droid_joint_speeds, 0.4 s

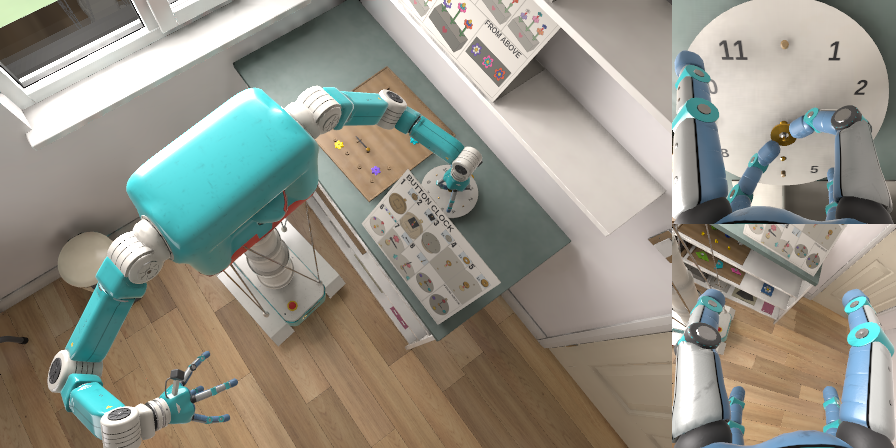R joints 14 64 19 117 -65 93 -113, 356 -339 1234, 18 73 -66, 91 -38 -18, 126, tips 0 -73 123, 72 0 123, 0 72 123, -72 0 123. L joints 4 50 2 77 -130 86 28, 349 591 863, 1 0 -100, 79 61 1, 17, tips 0 16 111, 87 0 116, 0 -15 111, -79 0 120. Torso joints 594. Base. Camera 521 -137 2346, -22 22 -95, 68 73 1

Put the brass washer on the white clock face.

[0.00, 0.00, 0.00, 0.00, 0.00, 0.00, 0.00, 0.00, 0.000, 0.000, 0.000, 0.000, 0.000, 0.000, 0.000, 0.000, 0.000, 0.000, 0.000, 0.000, -0.01, 0.00, -0.02, 0.02, -0.03, -0.01, 0.03, 0.98, 0.000, 0.001, 0.003, 0.003, 0.000, -0.003, 0.000, 0.000, 0.000, -0.006, 0.000, -0.003, 0.000, 0.000, 0.000, 0.000]
